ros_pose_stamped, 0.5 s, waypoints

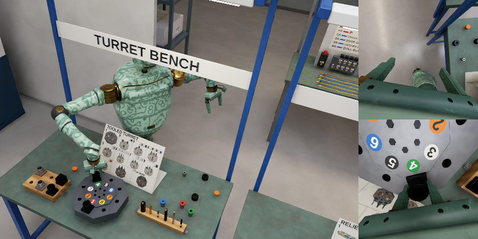R 367 -458 121, -1 0 -100, -17 -99 0, 42. L 338 368 330, 31 11 -94, 30 -95 -1, 110. Base. Camera 1574 -718 1511, -65 43 -63, 50 86 7
right_pose: {position: {x: 0.3668, y: -0.4585, z: 0.1207}, orientation: {x: -0.996, y: 0.085, z: 0.005, w: 0.000}}
right_gripper: {position: 0.0418}
left_pose: {position: {x: 0.3383, y: 0.3677, z: 0.3298}, orientation: {x: -0.975, y: -0.148, z: -0.163, w: 0.030}}
left_gripper: {position: 0.1100}
base: {forward: 0.0000, left: 0.0000, turn_left: 0.000}

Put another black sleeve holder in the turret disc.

right_pose: {position: {x: 0.3662, y: -0.4585, z: 0.1204}, orientation: {x: -0.996, y: 0.085, z: 0.005, w: 0.001}}
right_gripper: {position: 0.0578}
left_pose: {position: {x: 0.3382, y: 0.3675, z: 0.3299}, orientation: {x: -0.975, y: -0.148, z: -0.163, w: 0.030}}
